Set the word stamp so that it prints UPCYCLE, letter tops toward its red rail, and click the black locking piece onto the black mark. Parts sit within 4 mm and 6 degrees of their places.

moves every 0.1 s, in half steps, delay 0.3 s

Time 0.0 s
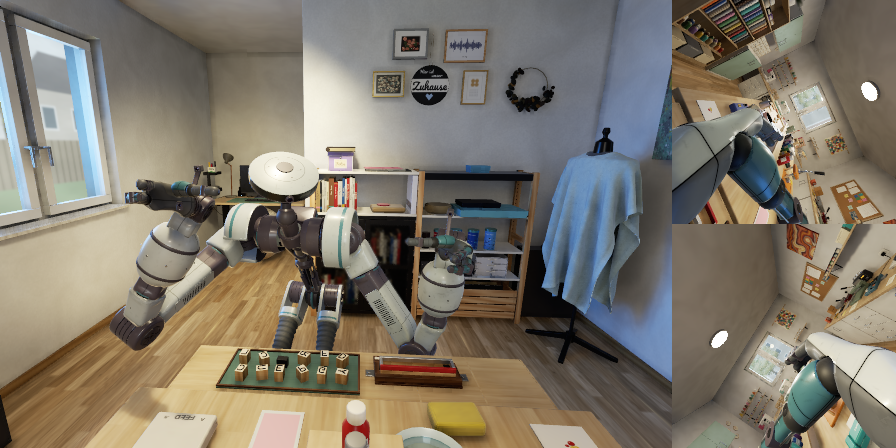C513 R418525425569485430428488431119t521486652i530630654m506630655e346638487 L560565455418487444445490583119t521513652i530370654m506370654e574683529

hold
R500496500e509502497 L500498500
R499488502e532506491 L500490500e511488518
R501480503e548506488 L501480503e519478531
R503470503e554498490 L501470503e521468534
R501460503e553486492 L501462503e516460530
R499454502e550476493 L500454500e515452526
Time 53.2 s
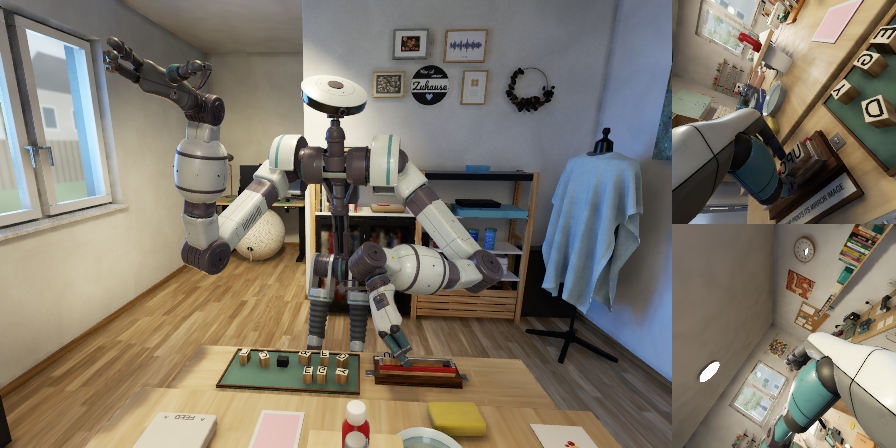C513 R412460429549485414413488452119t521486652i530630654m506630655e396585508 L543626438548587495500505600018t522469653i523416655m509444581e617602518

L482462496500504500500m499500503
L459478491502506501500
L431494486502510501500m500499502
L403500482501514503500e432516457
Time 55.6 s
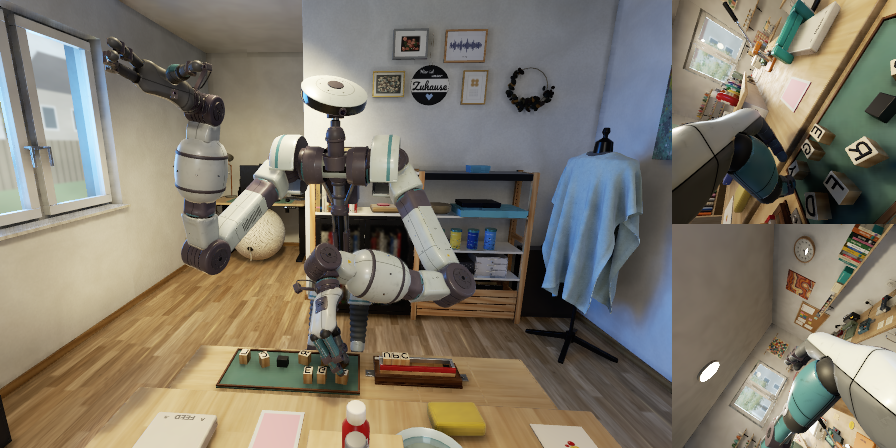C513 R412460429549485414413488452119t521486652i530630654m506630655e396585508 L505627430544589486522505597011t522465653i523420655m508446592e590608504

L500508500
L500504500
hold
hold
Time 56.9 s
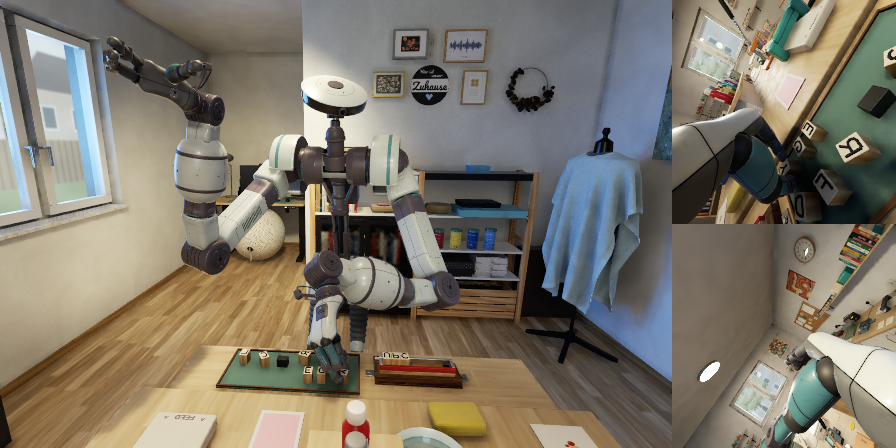C513 R412460429549484414413488452119t521486652i530630654m506630655e396585508 L505632430543589486522505597013t522465653i523418655m508446593e582620516

hold
hold
hold
hold
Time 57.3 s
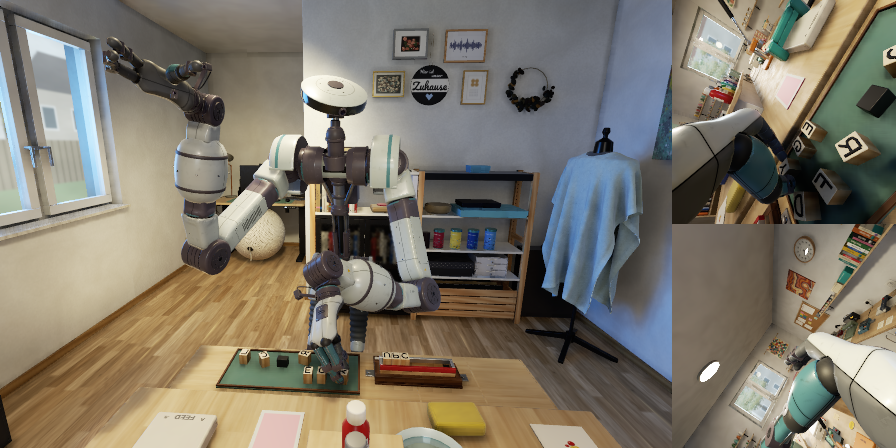C513 R412460429549485414413488452119t521486652i530630654m506630655e396585508 L505632430543589486522505598013t522465653i523418655m508446593e571628527

hold
Lt500498500i500502500
Lt500496500i500504500
hold
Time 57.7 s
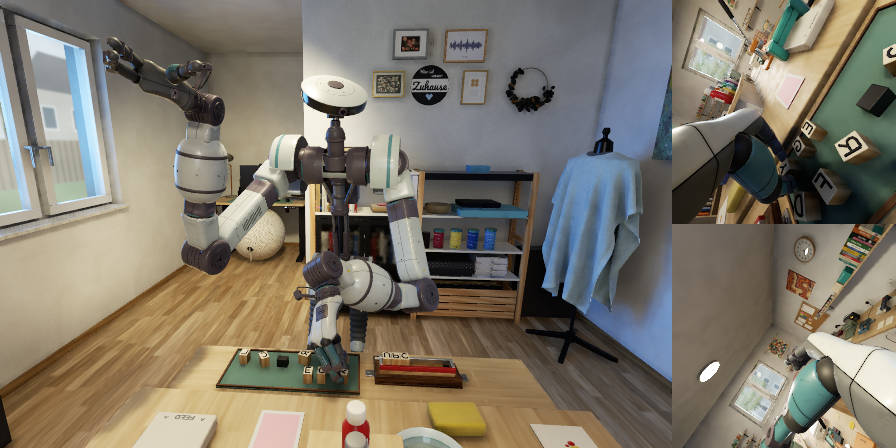C513 R412460429549485414413488452119t521486652i530630654m506630655e396585508 L505632430543589486522505597013t522465653i523418655m508446593e570628527

Lt499497500i500504500
Lt499497500i500504500
Lt500501500i500501500
Lt501495499i501505499m500500498
Lt502489497i502511496m500501496
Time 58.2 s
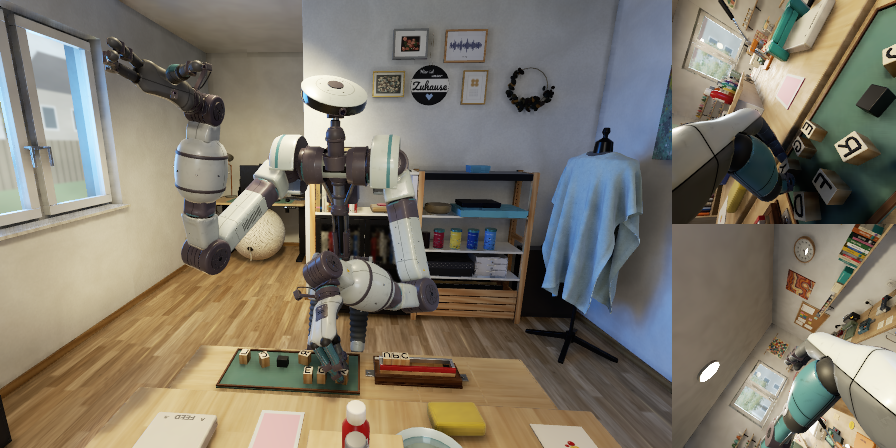C513 R412460429549485414413488452119t521486652i530630654m506630655e396585508 L505632430543589486522505597008t522462653i523422655m508446593e570628527

Lt502484495i503515495
Li502514495m500500496
L500492500t502485496i502514496m500500496
L500478500m500500496
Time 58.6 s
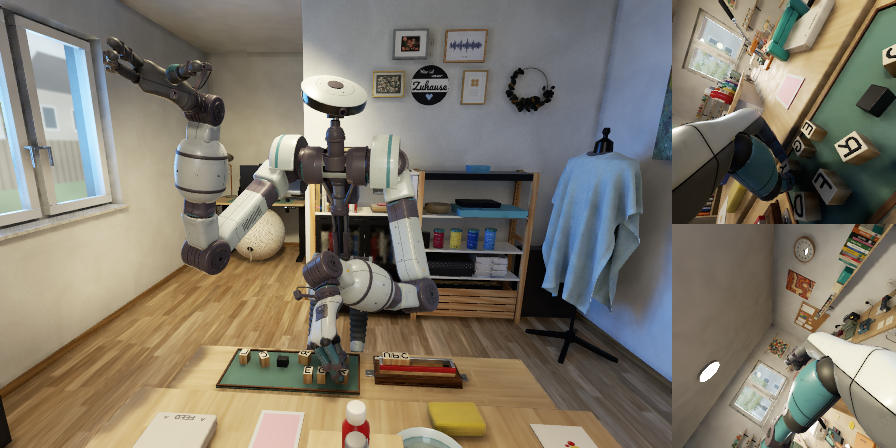C513 R412460429549485414413488452119t521486652i530630654m506630655e396585508 L505632430543589486522505597007t521462653i524424655m509446592e570628527

L501456498m500500496
L501434498m500500496
L508430501500506500500
L523444505500516500500i502515495m500500496
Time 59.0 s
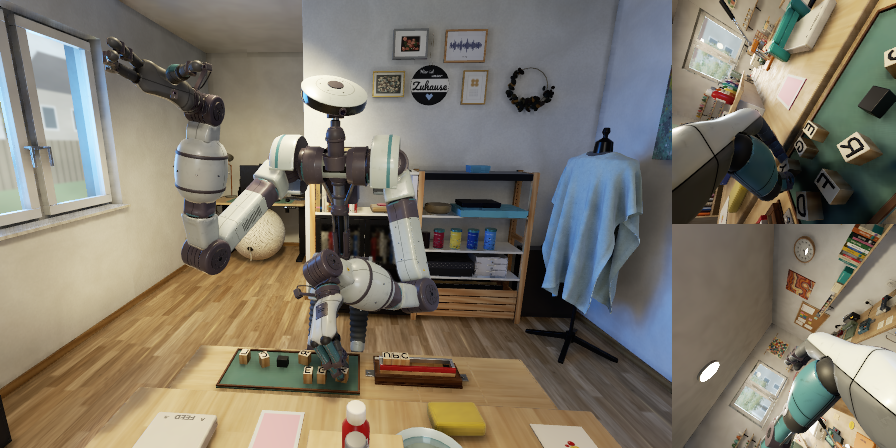C513 R412460429549485414413488452119t521486652i530630654m506630655e396585508 L505630430543589485522505597004t522460653i524424655m509446586e570628526

L548468509502532501500
L572488512502550501500
L592498514502564501500m500498498e647480559
L605502519502574501500e630492594
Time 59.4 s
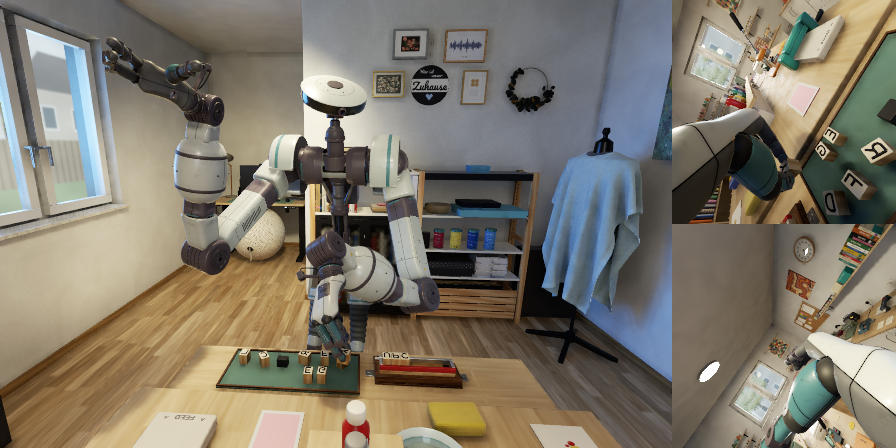C513 R412460429549485414413489452119t521486652i530630654m506630655e396585508 L506618429543589484525506597004t522460653i524424655m509446582e571625522

L611502520502580501500e598500609
L612502519501580503500e571500600
L608500515501576503500e571482573
L605504512502574501500e596454543
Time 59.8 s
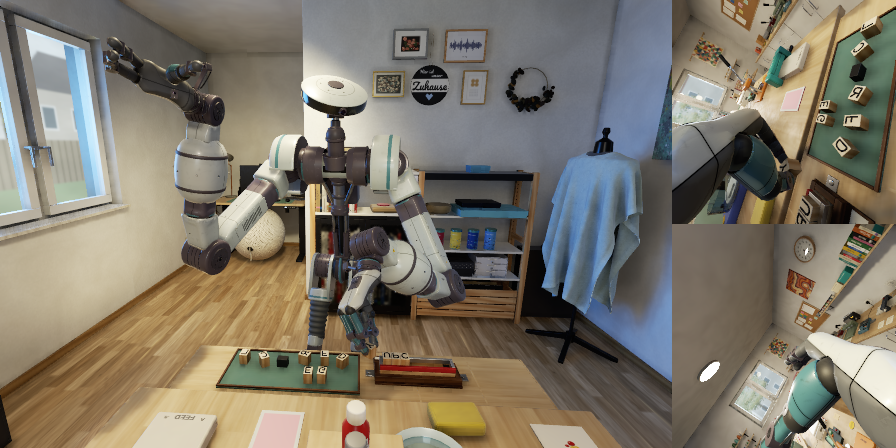C513 R412460429549485414413488452119t521486652i530630654m506630655e396585508 L524615432532589468565504576005t522460653i524424655m509445579e597623534

L596506509502568501500e615428520
L580510506502554501500e602428509
L557510505502538501500e566450504
L530510503502522501500e531476501
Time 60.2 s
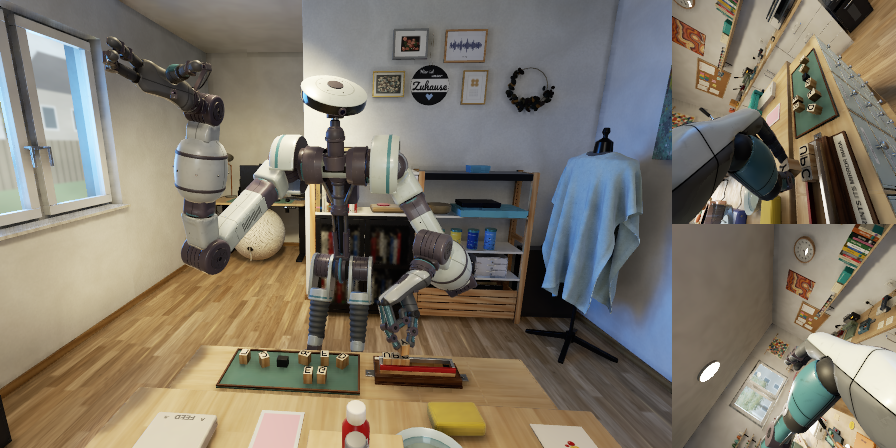C513 R412460430549484414413488452119t521486652i530630654m506630655e396585508 L544615436509589456596504529006t522460653i524425655m509444579e614618550

L512506502
hold
hold
hold
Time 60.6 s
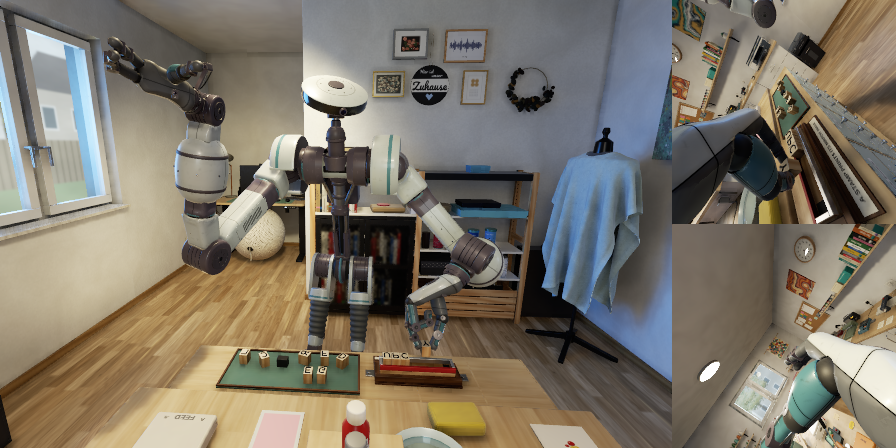C513 R413460429549485414413488452119t521486652i530630654m506630655e396586508 L556617438496589455600505501006t522460653i524425655m509444579e629608552

hold
hold
L496504499
L494508498499500502500
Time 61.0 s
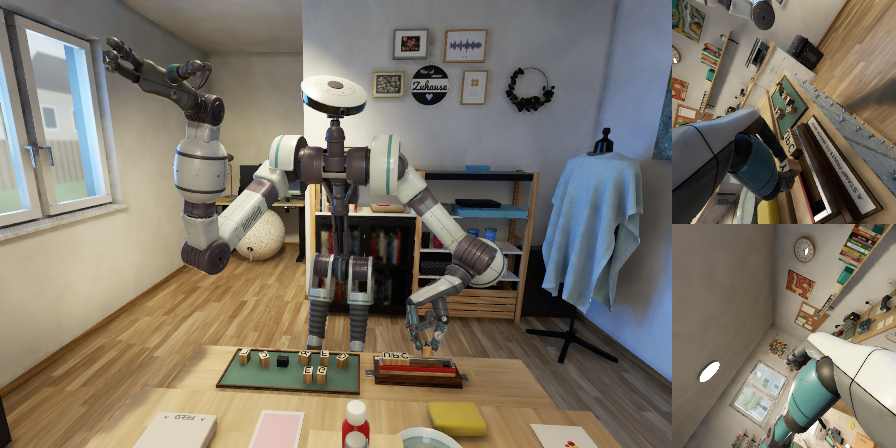C513 R412460429549485414413488452119t521486652i530630654m506630655e396585508 L557617438495589455600505499006t522460653i524425655m509444579e629607552

L496514499
L500520500
L500522500
L500520500
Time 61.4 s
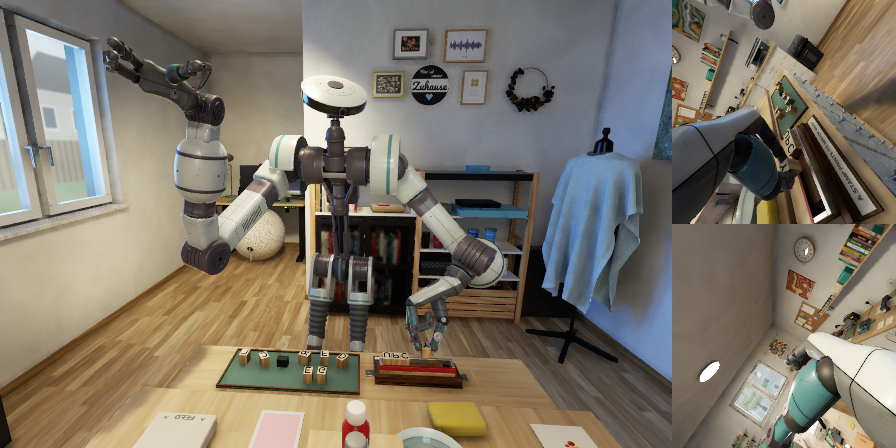C513 R412460429549485414413488452119t521486652i530630654m506630655e396585508 L556618438495589455600505499006t522460653i524425655m509444579e629608552

L500518500
L497516501
L497516501
L497514501
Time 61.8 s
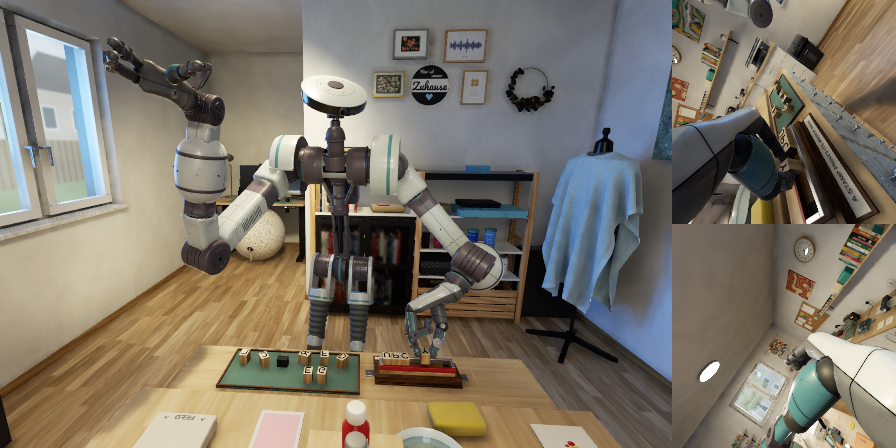C513 R412460429549485414413488452119t521486652i530630654m506630655e396585508 L556622438494589455600506499006t522460653i524425655m509444579e628609554

hold
hold
L500500500
hold
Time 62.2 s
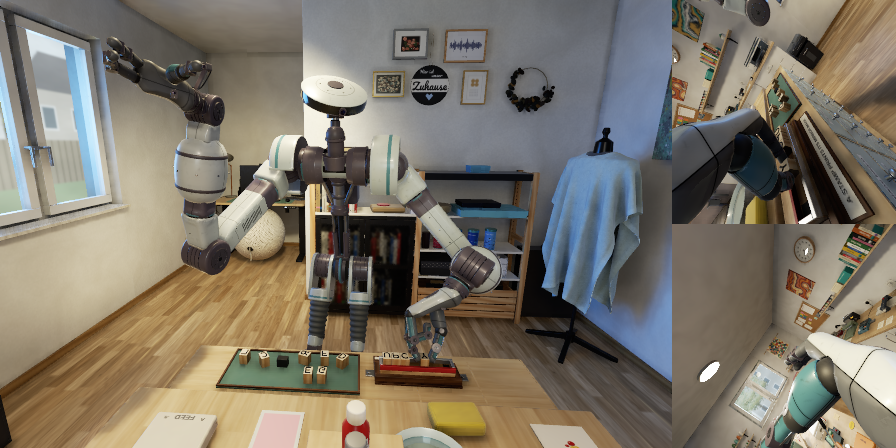C513 R412460429549485414413488452119t521486652i530630654m506630655e396585508 L555626438494589455600506499006t522460653i524425655m509444579e627610555

Lt502489497i502511497
Lt501496499i501504499
Lt500501500i500499500
hold
Lt500501500i500499500
Lt500501500
Lt500503500i499498500
Li499497500
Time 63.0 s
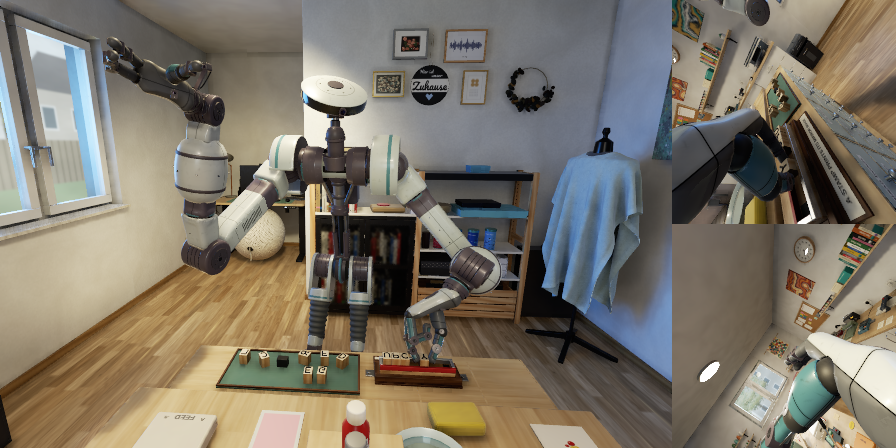C513 R412460429549485414413488452119t521486652i530630654m506630655e396585508 L555626438494589455600506499009t522462653i524422655m509444579e627610555

Li499498500
Li500498500m500501506
L500498500m500501505
L500488500m500501509
L500474500m500500506
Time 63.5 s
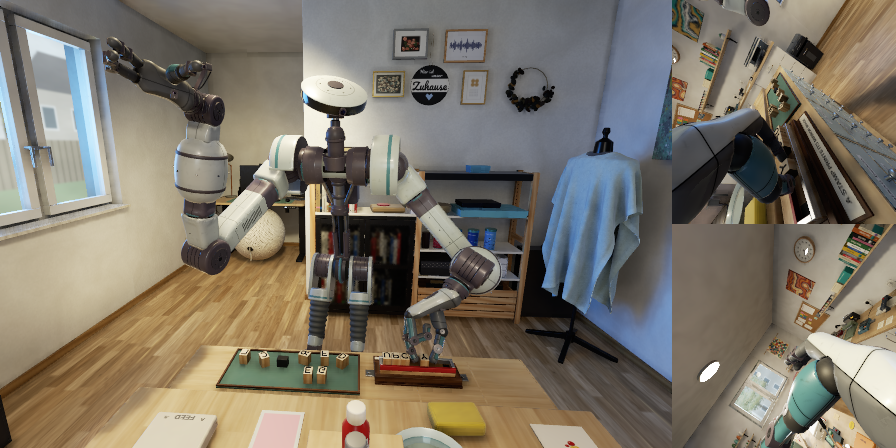C513 R412460429549485414413488452119t521486652i530630654m506630655e396585508 L555626438494589455600506499013t521465653i523420655m509444579e627610555

L496460499500502500500m500499505
L489456501500504500500m500500503e501492477
L470470503500510500500m500500503e492498472
L444488505500516500500e484504465
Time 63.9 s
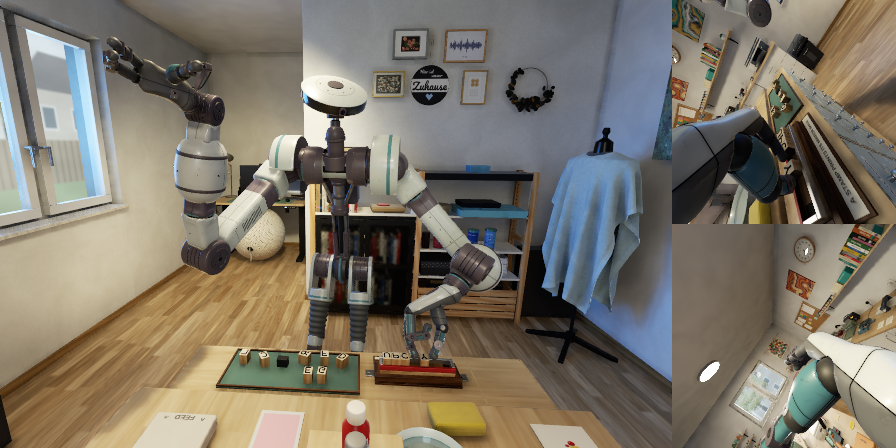C513 R412460429549485414413488452119t521486652i530630654m506630655e396585508 L555623438494589455600506499012t521465653i523419655m509446587e628609554

L412498508500526500500m500500502e470510450
L388498511500532500500m500500502e455514436
L373498510500538500500e444516426
L368500513500540500500e434516423
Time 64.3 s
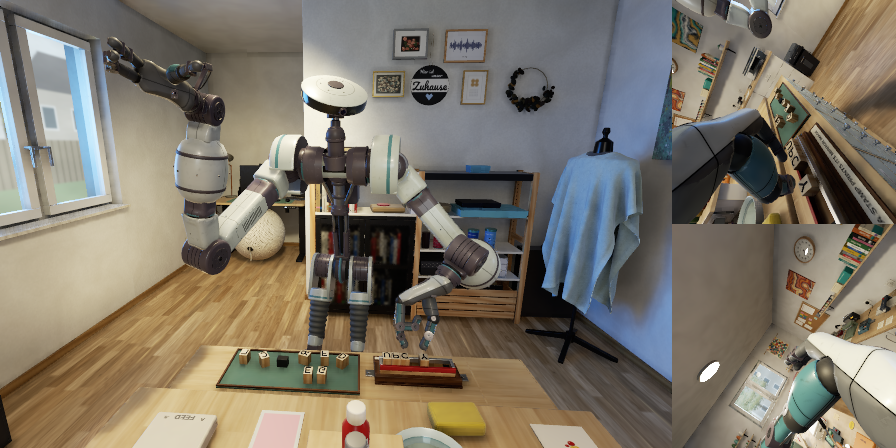C513 R412460429549485414413488452119t521486652i530630654m506630655e396585508 L547617438491589456599505490012t521465653i523419655m509445591e627608548

L364500512499540502500e424514421
L364500512499540502500e418514422
L366500512499540502500e409510423
L365498514500540500500e404508426
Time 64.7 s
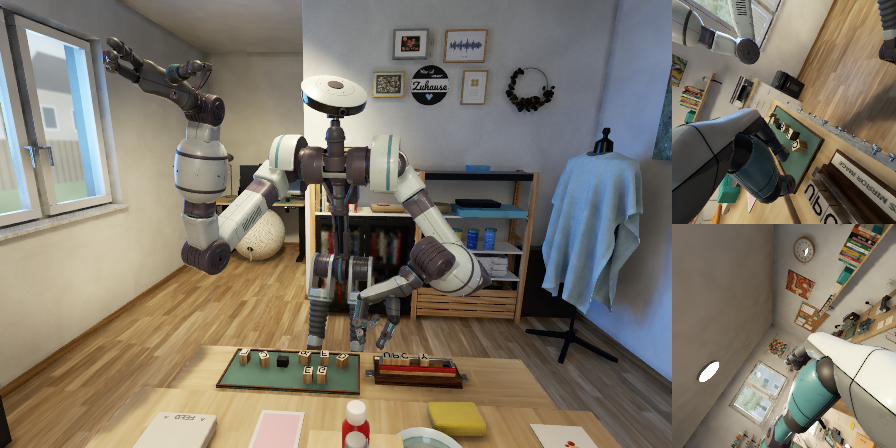C513 R412460429549485414413489452119t521486652i530630654m506630655e396585508 L523617440481589459594505467012t521465653i523419655m509446593e616611533

L364496512500540500500e398502426
L366502512500540500500e394498431
L371506511499538502500
L377512509499534502500
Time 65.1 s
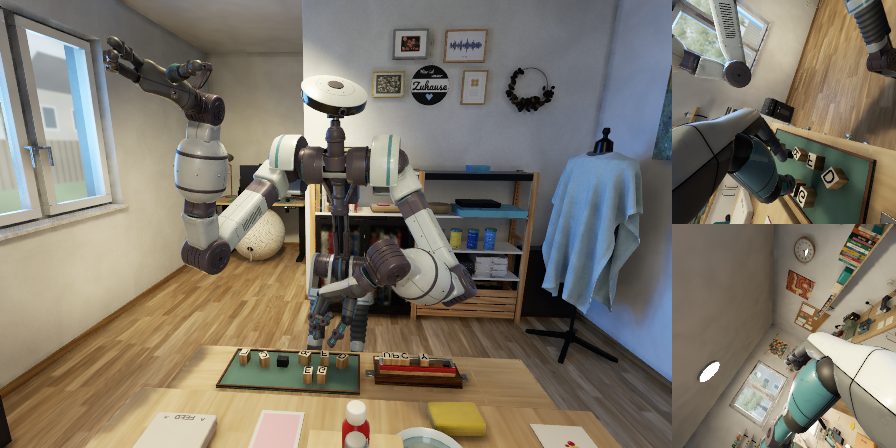C513 R412460429549484414413488452119t521486652i530630654m506630655e396585508 L494617442469589465581505441012t521465653i523419655m509446593e597613516

L400524510500528500500
L426526508500522500500
L459522504499512502500
L485516501499506502500
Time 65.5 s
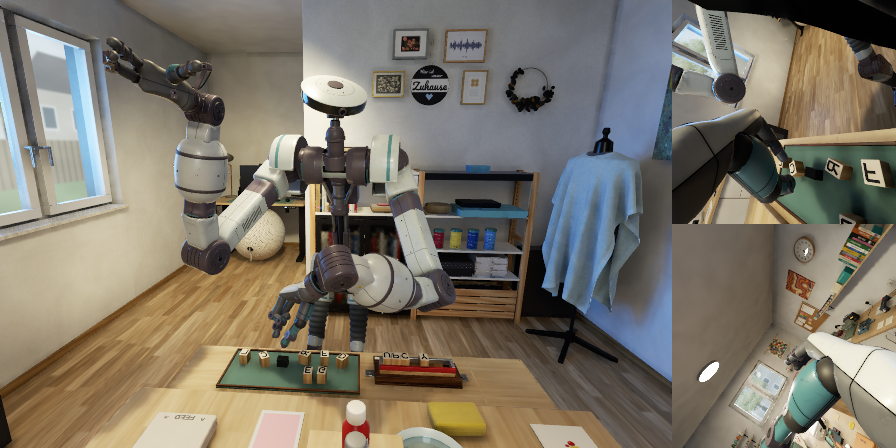C513 R412460429549485414413489452119t521486652i530630654m506630655e396585508 L463619445460589476559505420012t521465653i523419655m509446593e576612503

L497508501
hold
L500500500
hold
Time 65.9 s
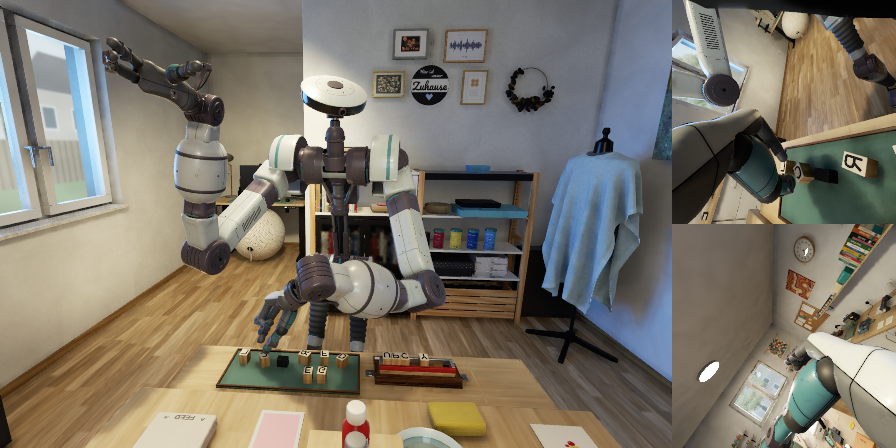C513 R412460429549485414413489452119t521486652i530630654m506630655e396585508 L455623446458588479552505415012t521465653i523419655m509446593e567612499

Lt500502500i499498500
L501502498t500505500i499496500
L501504498
L501508498500498500500
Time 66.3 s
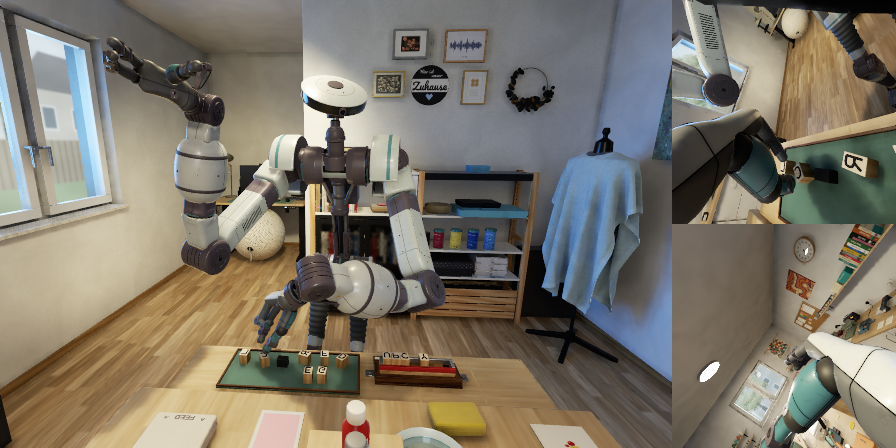C513 R412460429549485414413488452119t521486652i530630654m506630655e396585508 L455624446458588479552505415012t521465653i523419655m509446593e567612499

L499510497
L499510496
L499510496
L499518497
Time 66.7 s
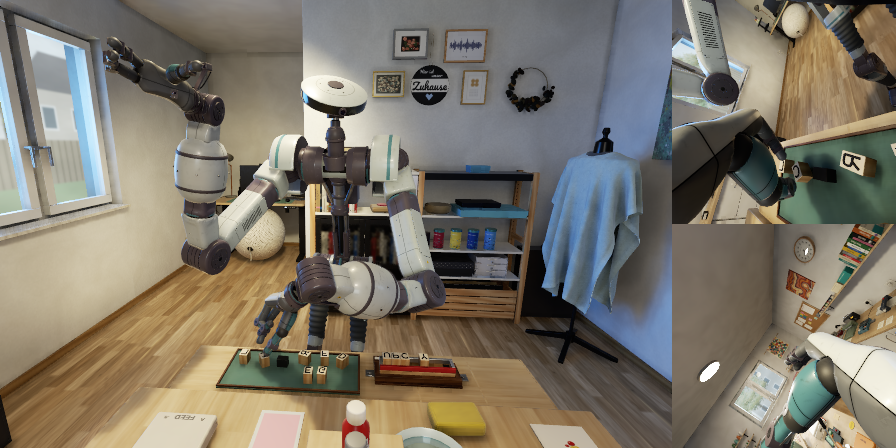C513 R412460429549485414413488452119t521486652i530630654m506630655e396585508 L455625445458588479553505415019t521470653i522415655m509445593e567612500

L500524500
L500524500
L500518500
L500514500
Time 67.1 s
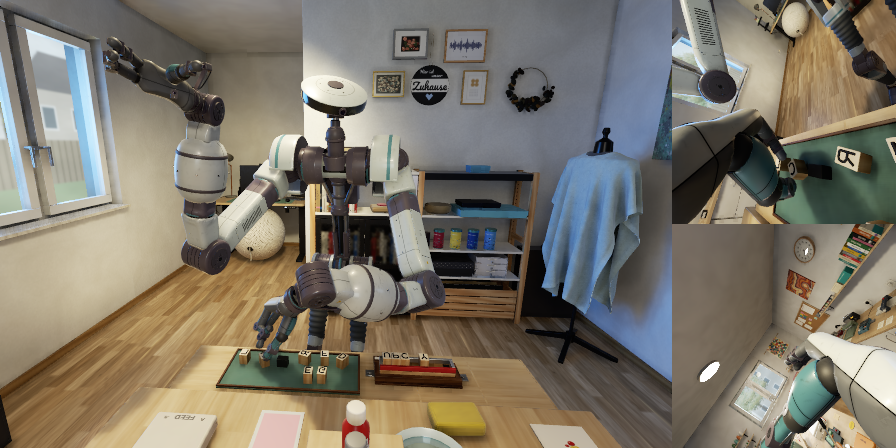C513 R412460429549485414413488452119t521486652i530630654m506630655e396585508 L455627445458588479553505415019t521470653i522415655m509445593e567612500

L500510500
hold
hold
hold
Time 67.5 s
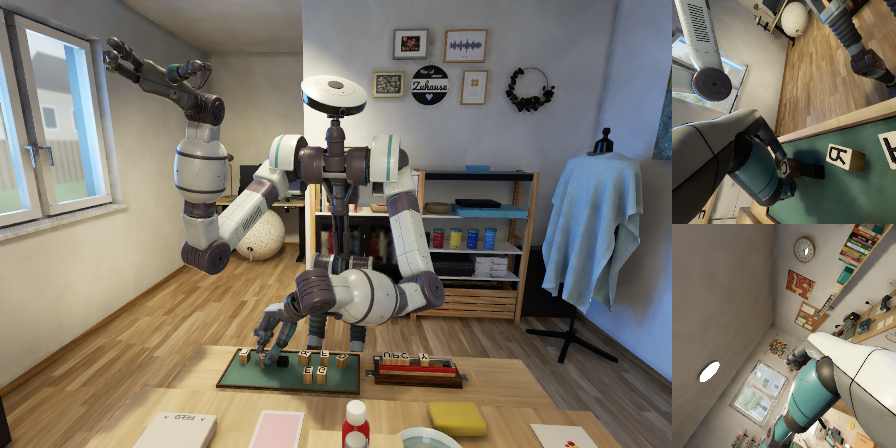C513 R412460429549485414413488452119t521486652i530630654m506630655e396585508 L455632445458588479553505415019t521470653i522415655m509445593e567613501

Lt500497501i500504500
Lt500495500i501506500
Lt500495500
Lt500495500i501504500
Lt500498499i500503499
Lt501493498i501509497m500500497
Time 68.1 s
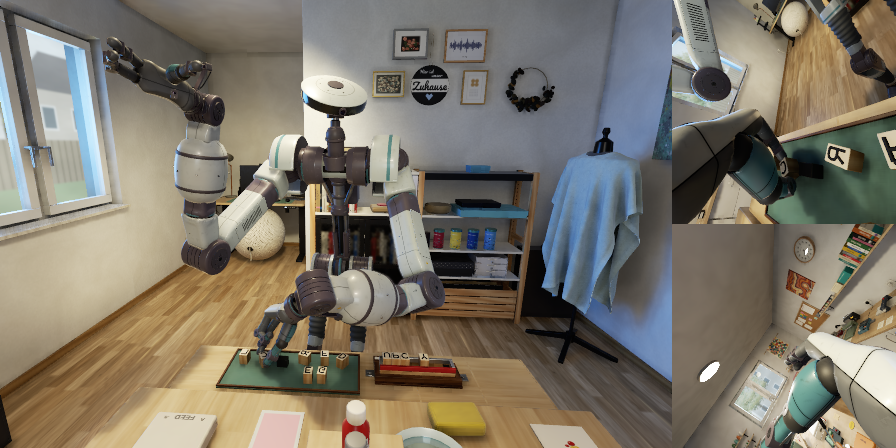C513 R412460429549485414413488452119t521486652i530630654m506630655e396585508 L455632445458588479553505415015t521467653i523418655m509445593e567613502

Lt501487496i502515495m500501496
Lt501484496i502515496
L500492500m500500496
L500476500t502485496m500500496
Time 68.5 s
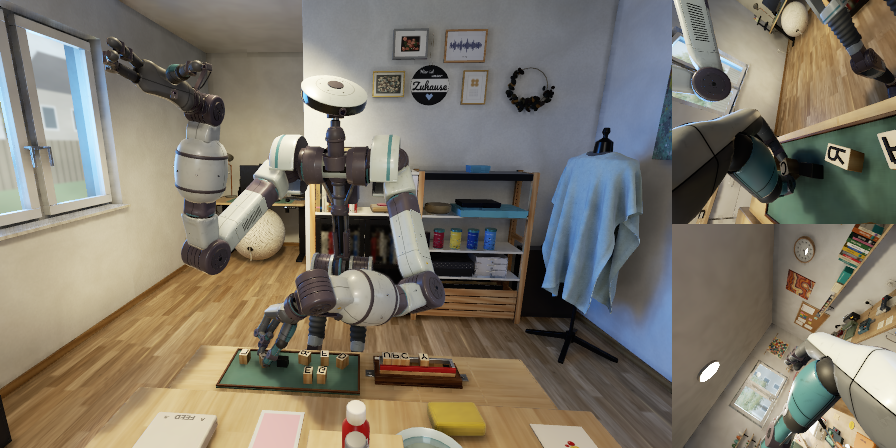C513 R412460429549485414413488452119t521486652i530630654m506630655e396585508 L455632445458588479553505415012t521466653i523421655m509445592e567613502

L500456500m500500496
L500436500m500500496
L508432501500494500500e501490490
L523442499500482500500m500500496
